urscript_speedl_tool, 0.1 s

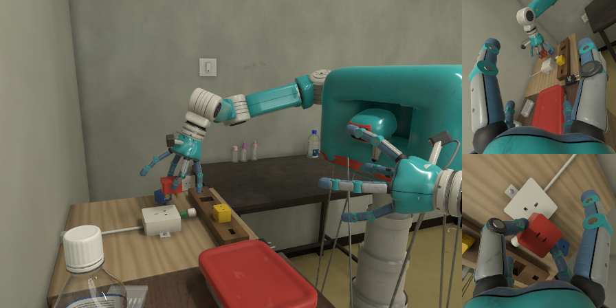R -148 274 776, -39 91 -14, -35 -1 94, 42, tips 0 -28 122, 76 0 121, 0 27 122, -76 0 121. L 195 160 494, -68 7 73, 73 3 68, 126, tips 0 73 123, 73 0 123, 0 -73 123, -73 0 123. Base. Camera 383, 0 25 97, 100 -1 0

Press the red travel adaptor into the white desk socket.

speedl(in_tool([0.058, -0.037, 0.072, 0.03, 0.01, 0.02]), a=5) # right
rq_move(199) # right
set_thumb([0.000, 0.000, 0.000]) # right
set_index([0.000, 0.000, 0.000]) # right
set_middle([0.000, 0.000, 0.000]) # right
set_ring([0.000, 0.000, 0.000]) # right
speedl(in_tool([0.000, 0.000, 0.000, 0.00, 0.00, 0.00]), a=5) # left
rq_move(0) # left
set_thumb([0.000, 0.000, 0.000]) # left
set_index([0.000, 0.000, 0.000]) # left
set_middle([0.000, 0.000, 0.000]) # left
set_ring([0.000, 0.000, 0.000]) # left
set_base([0.000, 0.000, 0.00])
